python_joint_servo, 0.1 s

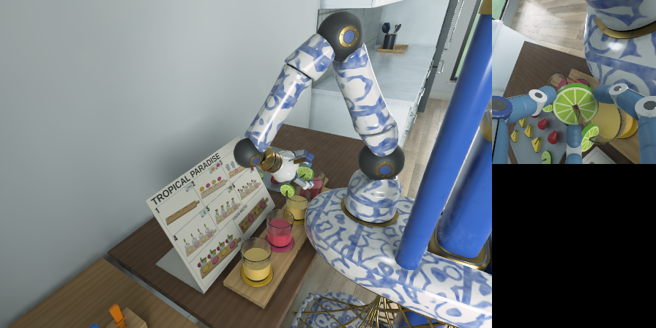R joints -23 20 19 127 -26 88 -18, 256 37 214, -30 -76 -58, 9 58 -81, 47, tips 0 -30 146, 28 16 146, -28 16 146. Torso joints 592. Base. Camera 2 724 691, 48 -71 -52, -84 -54 -4
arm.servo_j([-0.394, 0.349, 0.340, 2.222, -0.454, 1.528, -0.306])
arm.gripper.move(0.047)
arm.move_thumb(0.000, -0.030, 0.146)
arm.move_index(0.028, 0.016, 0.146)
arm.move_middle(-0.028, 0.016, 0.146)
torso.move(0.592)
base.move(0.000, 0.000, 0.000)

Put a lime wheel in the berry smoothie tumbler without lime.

arm.servo_j([-0.518, 0.522, 0.453, 2.078, -0.456, 1.678, -0.474])
arm.gripper.move(0.032)
arm.move_thumb(0.000, -0.025, 0.145)
arm.move_index(0.022, 0.012, 0.145)
arm.move_middle(-0.022, 0.013, 0.144)
